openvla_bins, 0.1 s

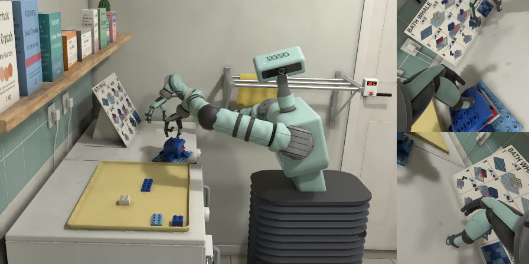R -203 -59 2188, -3 95 30, -85 13 -51, 64, tips 13 1 104, 18 78 105, 3 78 105. L -111 15 1946, -2 95 30, 95 12 -30, 22, tips 12 -16 104, 13 -64 105, 5 -37 62. Base. Camera 1527, 4 -95 -30

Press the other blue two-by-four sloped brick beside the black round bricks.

128 128 128 128 128 128 204 128 128 128 128 128 128 128 128 128 128 125 127 128 128 128 79 128 128 128 128 128 128 128 128 128 128 128 128
